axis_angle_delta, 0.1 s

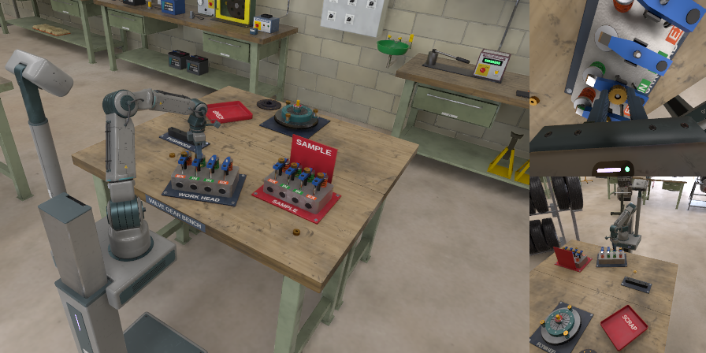R 543 72 1132, -1 0 -100, -62 -79 0, 29. Base. Camera -642 -957 2050, 73 41 -55, 53 -85 6

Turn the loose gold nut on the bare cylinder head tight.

position: -0.1 0.0 0.0; rotation: -0.02 -0.01 -1.00 26.0; gripper: 2.5
base: 0.0 0.0 0.0
